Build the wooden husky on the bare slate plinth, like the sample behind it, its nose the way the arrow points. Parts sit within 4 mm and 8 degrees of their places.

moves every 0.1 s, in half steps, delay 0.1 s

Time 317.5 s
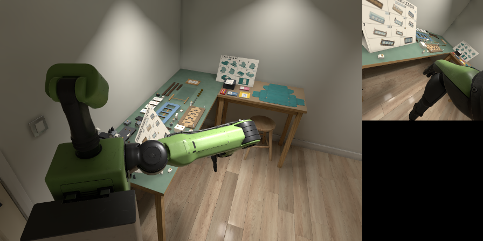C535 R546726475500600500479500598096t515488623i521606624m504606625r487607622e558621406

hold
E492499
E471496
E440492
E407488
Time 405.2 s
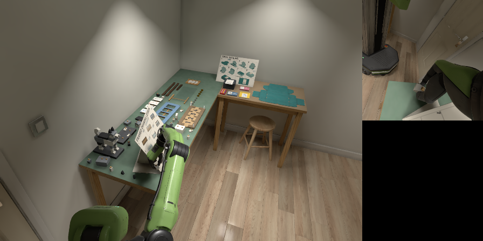C535 R466733472501600507425506434007t516530624i516560626m507545562r490543555e497660422

hold
R498470502
R498442506
R500414508
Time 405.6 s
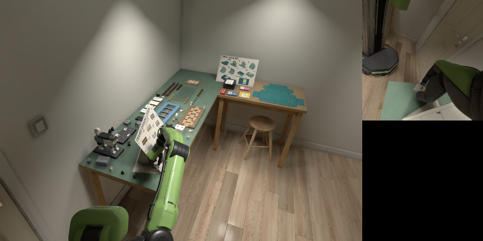C535 R466731472501600507425505434007t516530624i516560626m507545562r490543555e497660422

R502398504502500500500
R504390500
R506390494502502500500
R508390488
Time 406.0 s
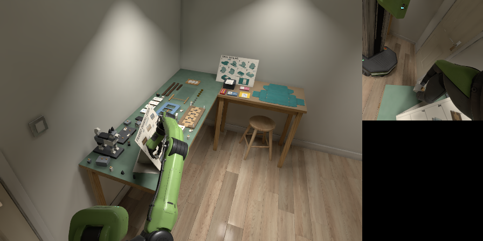C535 R467707473501600508425506434007t515530624i516560626m507545562r490543555e495652419

R510392484
R512392478502500500500
R514400476502502500500
R514422478
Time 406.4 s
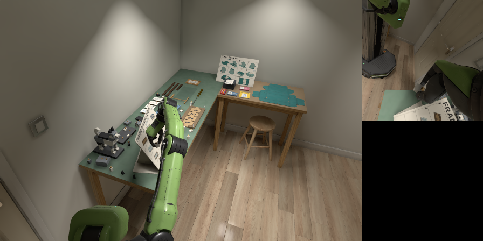C535 R468687470501600509424507435007t515530624i516560626m507545562r490543555e494647416

R510448484
R504476492
hold
hold
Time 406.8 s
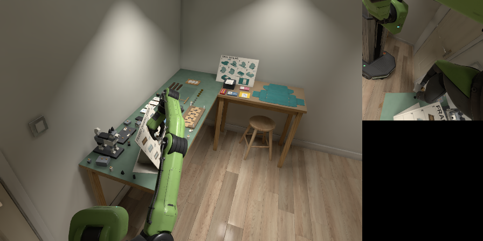C535 R471675467501599510424507436007t515530624i516560626m507545562r490543555e494644413

hold
B503500498
B513500493
B526500485
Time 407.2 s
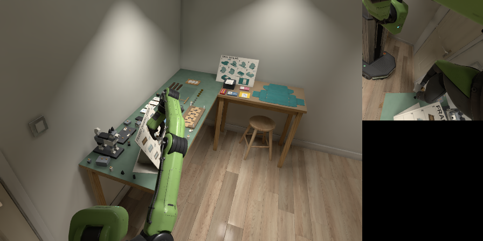C535 R471675467501599510423507437007t515530624i516560626m507545562r490543555e494644414

B540499477
Rt502512497 B551499471
R500502504 B558498467
B562498465
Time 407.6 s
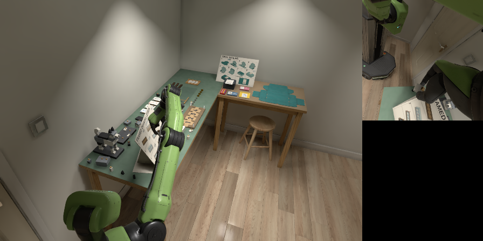C535 R471675482502600510418507443007t516530624i516560626m507545562r490543555e490644427

B563498464
R500500500500500500500 B560498467
B553498470
B543499476
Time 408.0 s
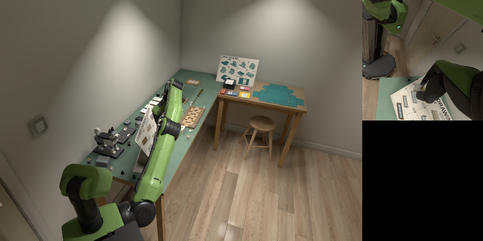C535 R474675499503600509413507451007t516530624i516560626m507545562r490543555e488644440

B531499483
R499496496 B518500490
B509500498
B511500505
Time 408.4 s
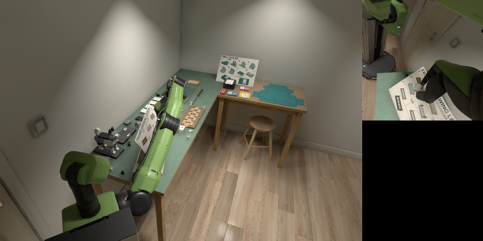C535 R475675508504600509411507454007t516530624i516560626m507545562r490543555e486644449

B523500510
B537500517
B549501523
R493504507 B557501527
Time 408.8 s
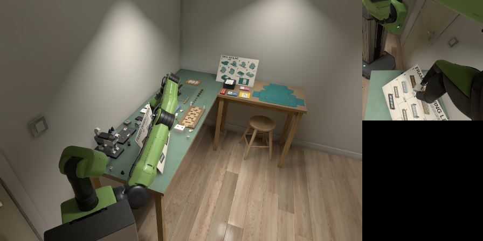C535 R465675518503599510413507452007t516530624i516560626m507545562r490543555e479643459

B562501528
B564502528
B563502528
B559501525
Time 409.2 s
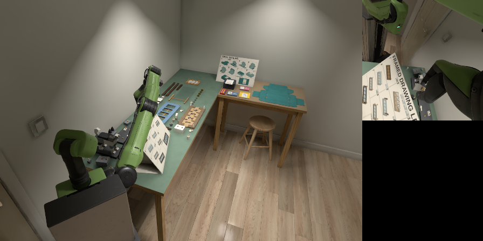C535 R437675544502599510417507444007t516530624i516560626m507545562r490543555e458643484

B551501521
B541501519
B528501513
B515500506
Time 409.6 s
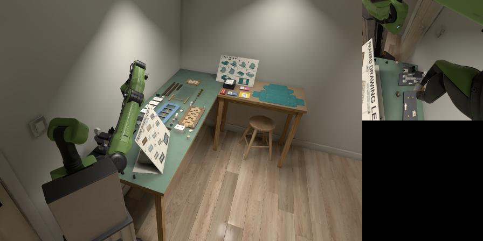C535 R414675562502600510421508439007t516530624i516560626m507545562r490543555e438643505

hold
hold
hold
hold
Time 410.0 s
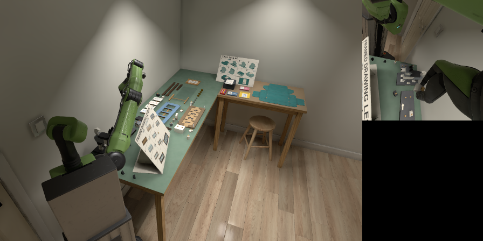C535 R413675563502599510421508439007t516530624i516560626m507545562r490543555e434643509

R498502502
hold
hold
hold
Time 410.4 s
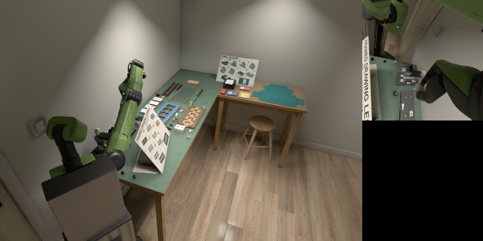C535 R413675563502600510421507439007t516530624i516560626m507545562r490543555e434644509

hold
R490522510500508500500
R483546521500516500500
R477570529498522500500
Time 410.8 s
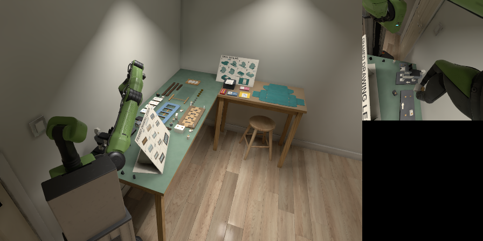C535 R411680565502600509418507443007t516530624i516560626m507545562r490543555e435644509

R471584533500526500500
R469592531500530500500
R469594527500532500500
R469594523498532500500
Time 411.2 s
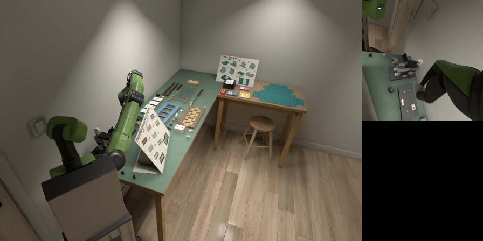C535 R406696571504600508409507459007t516530624i516560626m507545562r490543555e437647511

R469594517498532500500
R471596513498532502500
R472598507500534502500
R472598501498534502500
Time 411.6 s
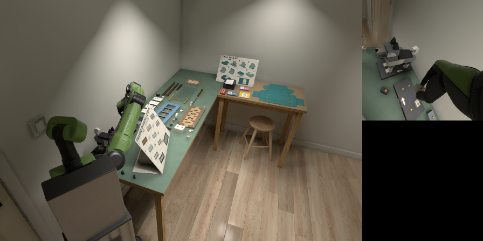C535 R399719574506600505401506485007t516530624i516560626m507545562r490543555e439652513

R474596495498536502500
R476592491498536504500
R477588485500534504500
R479584479498534504500
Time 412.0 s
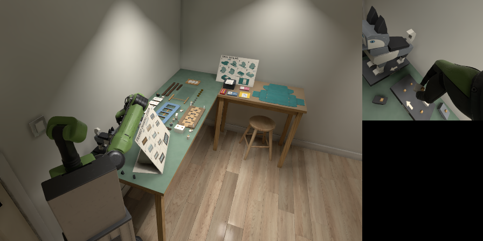C535 R394737573505600502400505508007t516530624i516560626m507545562r490543555e441655514

R481578475498534504500t500512497
R487558479500526504500
R493536484500518502500
R496518492
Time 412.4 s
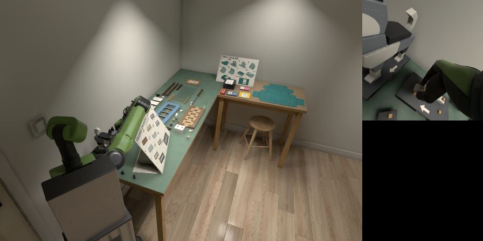C535 R391752568503600500404503528007t515530624i516560626m507545562r490543555e444659515

hold
hold
hold
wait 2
R504504500500502500500
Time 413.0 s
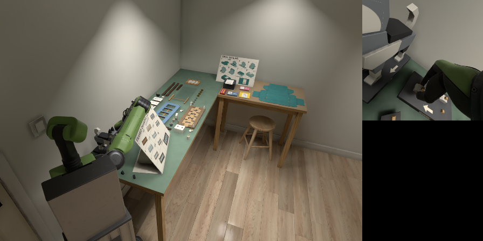C535 R391753567503600500405503531007t515530624i516560626m507545562r490543555e444659515

R508510502500504502500
R506512500500504500500
R502508500
R498504500500502498500
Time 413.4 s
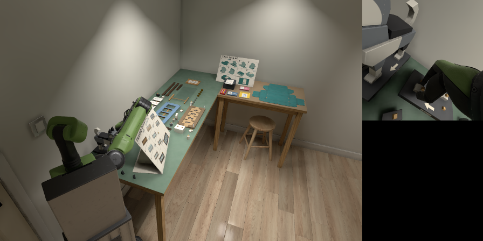C535 R392755567502600499406503533007t515530624i516560626m507545562r490543555e445660515

R498504500
R500504500
R500504500502502500500
R500506500
